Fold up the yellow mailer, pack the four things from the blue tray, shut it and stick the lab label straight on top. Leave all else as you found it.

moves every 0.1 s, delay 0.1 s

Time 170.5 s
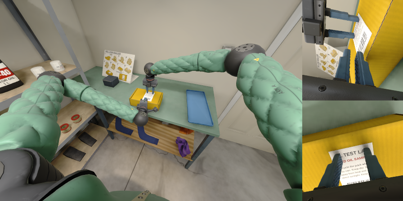C541 R497630421500600500596500470040e587531341 L489624393509517598495598483010e371566360 E517541

R500497498 L481481496491500503540e474478485
R500492497 L461466494482501505500e446462464
R496491489 L452467503479503504500e434461449
R494494480e497503502 L452478516479504503500e439470445
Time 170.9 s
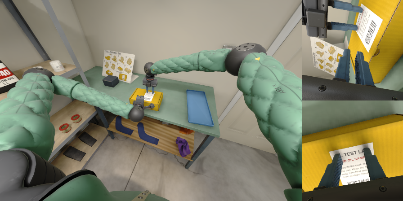C541 R497629420500600500596500470040e586530340 L480617392508531595491595470020e358557352 E517541

R497502484e496506502 L451484525478504503500e445477444
R501511494 L449486529477505503500e455485445
R502509499 L447484531476505502500e464487451
L449485528477505502500
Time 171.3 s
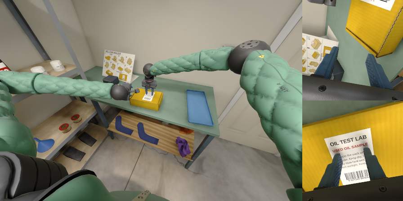C541 R496630415500600500596500471040e589529340 L458609403511561579483579441050e334546328 E517541

R501499499 L448485528477505502500
R501492498 L449485526478505502500
R499490491 L466487517485504501500
R496493481
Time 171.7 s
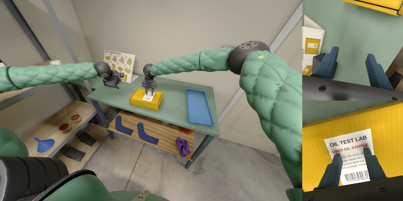C541 R496629415500600500596500470040e589528340 L435603416514584553476555420050e325544313 E517541

R496502483 L501497497499500501500
R499510492
R500510498
hold
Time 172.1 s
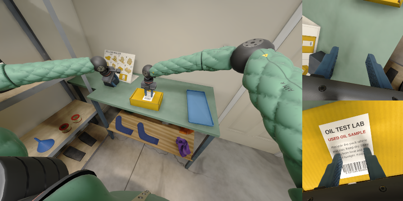C541 R494630410500600500596500470040e590528339 L432602417515587548475550417050e325544313 E517541

R500498499
R500491499
R498490491
R496493481
